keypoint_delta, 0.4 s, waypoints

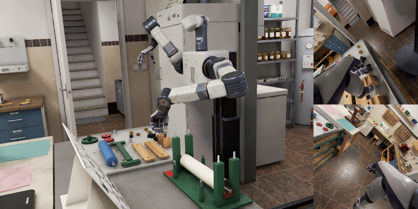R -82 121 2204, 0 100 0, -93 0 -36, 96, tips 15 -12 123, 21 106 124, 4 106 125, -13 107 122, -28 104 102. L 7 430 1382, 0 100 -1, 35 -1 -94, 42, tips 15 -18 125, 21 -75 125, 4 -75 125, -12 -76 122, -28 -78 109. Base. Camera 501, -1 20 98, 100 6 0

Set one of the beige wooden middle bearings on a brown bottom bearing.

R500500500 L502521500501500496498500504t500500500i500500500m500500500r500500500l500499500 B500500500
